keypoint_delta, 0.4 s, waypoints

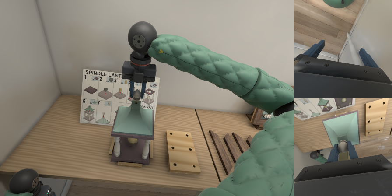R 2 336 473, 0 100 1, 100 0 -3, 28. L -388 850 272, 0 100 0, -99 0 -13, 110. Camera 1528, 7 59 80, 99 -12 0

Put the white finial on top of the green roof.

R499520500512500500494499500 L500500500500500500500500500
